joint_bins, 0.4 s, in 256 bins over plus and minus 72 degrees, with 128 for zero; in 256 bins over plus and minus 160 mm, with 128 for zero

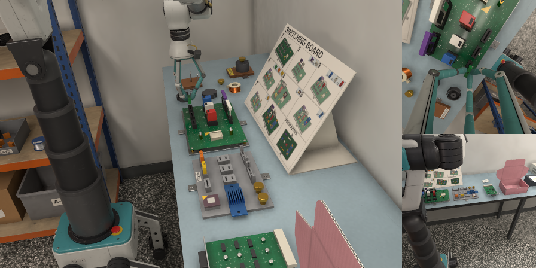R joints 84 17 -114 93 -98 65 78, 424 32 59, 0 0 -100, -100 -1 0, 4, tips 0 -12 199, 4 5 198, -5 5 198. Torso joints 483. Base. Camera 388 -1090 616, 5 84 -53, 99 -12 -9

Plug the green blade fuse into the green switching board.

127 128 128 128 126 127 128 12 128 128 128 126 130 128 128 130 128 128 128 128 128
